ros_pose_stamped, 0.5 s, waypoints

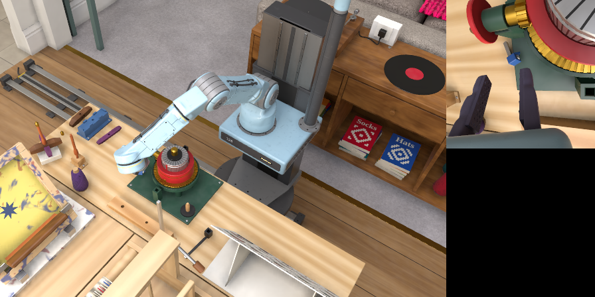R 570 -151 128, -51 -24 -83, -11 97 -21, 36. Base. Camera 1236 607 1423, -53 -35 -77, -58 81 4
pose: {position: {x: 0.5696, y: -0.1512, z: 0.1279}, orientation: {x: 0.026, y: -0.956, z: 0.118, w: 0.269}}
gripper: {position: 0.0359}
base: {forward: 0.0000, left: 0.0000, turn_left: 0.000}

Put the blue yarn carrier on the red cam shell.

pose: {position: {x: 0.5712, y: -0.1707, z: 0.0608}, orientation: {x: 0.221, y: -0.903, z: 0.092, w: 0.358}}
base: {forward: 0.0000, left: -0.0001, turn_left: 0.000}
